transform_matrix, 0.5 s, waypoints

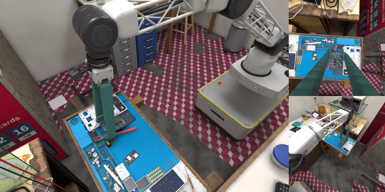R 1221 -81 816, 14 -1 -99, -6 -100 0, 64. Camera 1302 332 1435, -37 -54 -76, -81 59 -3
matrix: 0.988 -0.059 0.142 1.221 -0.058 -0.998 -0.012 -0.081 0.142 0.004 -0.990 0.816; gripper: 0.064

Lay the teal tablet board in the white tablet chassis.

matrix: 0.991 -0.032 0.131 1.216 -0.031 -0.999 -0.010 -0.178 0.131 0.006 -0.991 0.804; gripper: 0.059
